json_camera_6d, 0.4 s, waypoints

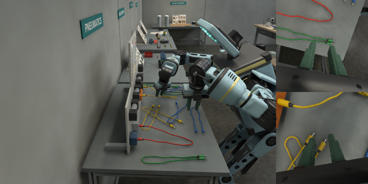R 154 18 1598, -15 69 70, 90 -19 39, 26. L 251 71 1018, 1 79 62, 100 -1 -2, 26. Base. Camera 761, -2 -91 -40
{"right": {"position": [0.154, 0.018, 1.598], "rotation": [-0.405, -0.694, 0.595, 0.901, -0.194, 0.387], "gripper": 0.026}, "left": {"position": [0.251, 0.071, 1.018], "rotation": [0.008, -0.619, 0.785, 1.000, -0.007, -0.016], "gripper": 0.026}, "base": [0.000, 0.000, 0.000]}

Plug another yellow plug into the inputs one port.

{"right": {"position": [0.116, 0.035, 1.590], "rotation": [0.069, -0.800, 0.596, 0.996, 0.019, -0.089], "gripper": 0.026}, "left": {"position": [0.251, 0.071, 1.018], "rotation": [0.008, -0.620, 0.785, 1.000, -0.007, -0.016], "gripper": 0.026}, "base": [0.000, 0.000, 0.000]}
